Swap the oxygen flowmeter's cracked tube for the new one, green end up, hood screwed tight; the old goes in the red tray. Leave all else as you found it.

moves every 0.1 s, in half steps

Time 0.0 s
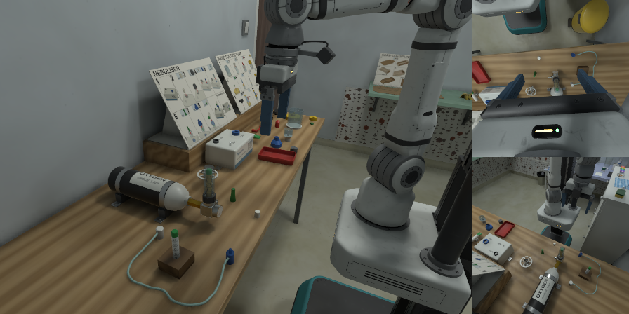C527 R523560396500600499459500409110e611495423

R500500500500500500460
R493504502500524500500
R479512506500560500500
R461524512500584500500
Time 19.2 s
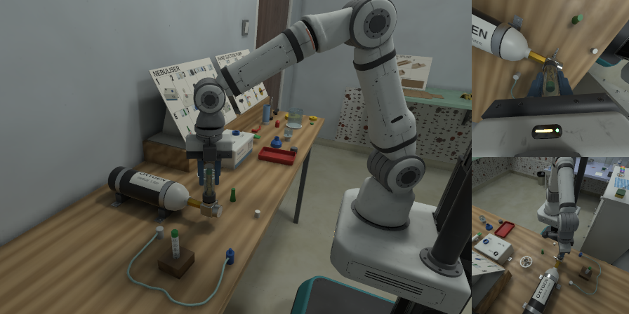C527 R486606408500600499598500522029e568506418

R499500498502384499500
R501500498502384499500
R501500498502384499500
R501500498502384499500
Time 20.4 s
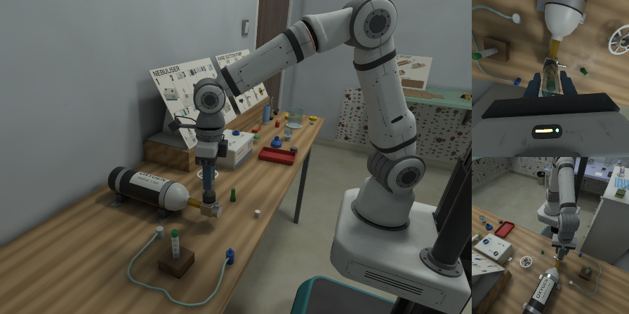C527 R486606408500600500511500599040e568506418

hold
R499500502500508500500
R500500500500546500500
R500500500500588500500
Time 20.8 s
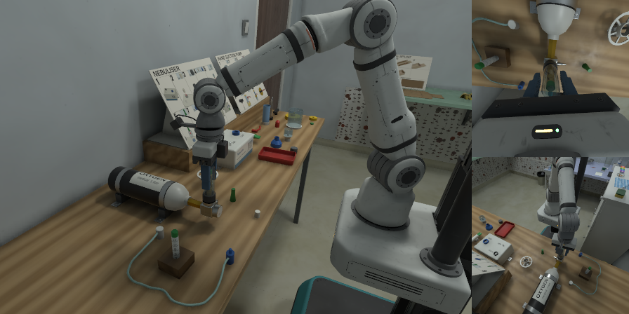C527 R486606408500600500532500595040e568506418

R500500500500610500500
R500498500500614500500
R500498500499614502500
R500500500499614502500
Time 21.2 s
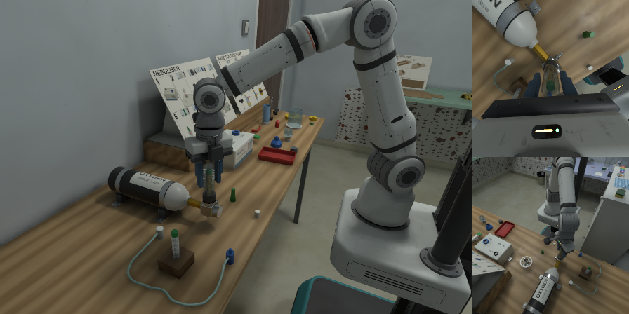C527 R486606408500600500591500541040e568506418

R500500500500614500500
R500500500500614500500
R500500500500614500500
R500500500500614500500
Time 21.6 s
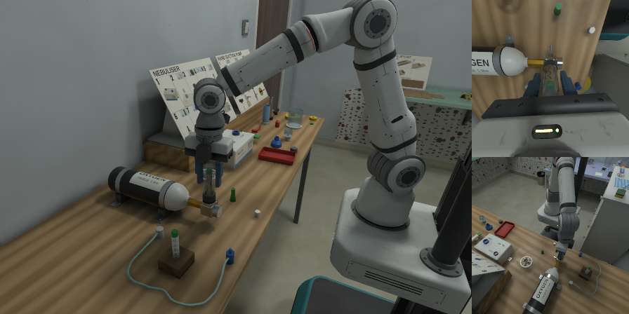C527 R486606408500600500595500470040e568506418

R500500500500614500500
R500500500500614500500
R500498500500614500500
R500500500500614500500
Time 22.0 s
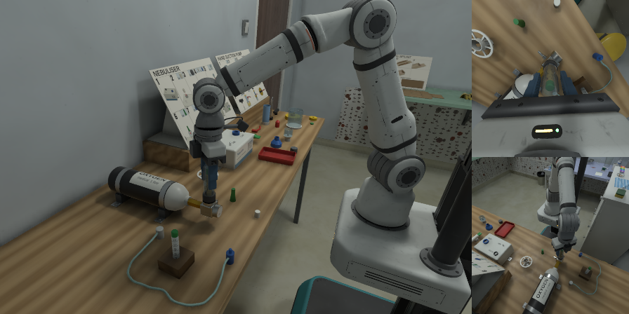C527 R486606408500600500532500405040e568506418

R500500500499614502500
R502500501499614502500
R500498500500614500500
R500500500500614500500
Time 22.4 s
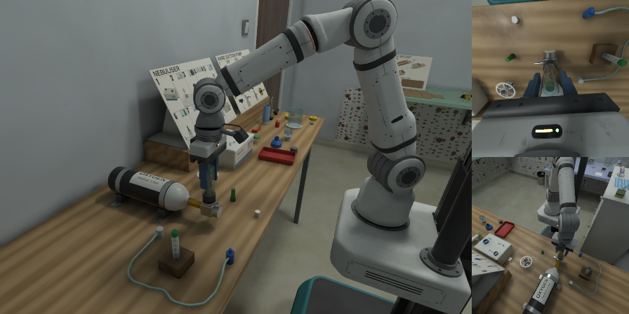C527 R486606408500600500461500408040e568506418

R500500500500614500500
R502500501499614502500
R500498500499614502500
R500500500500608500500
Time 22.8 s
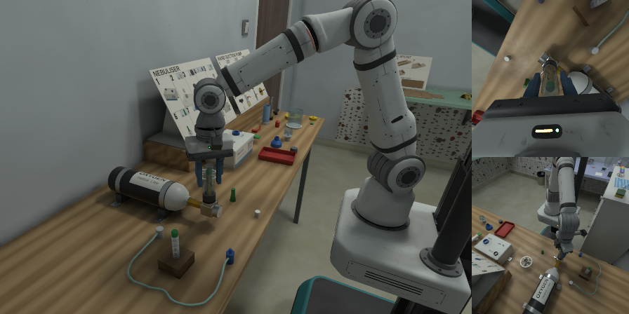C527 R486606408500600500403500476040e569506418

R500500500500568500500
R500500500500526500500
hold
R500498500500500500460
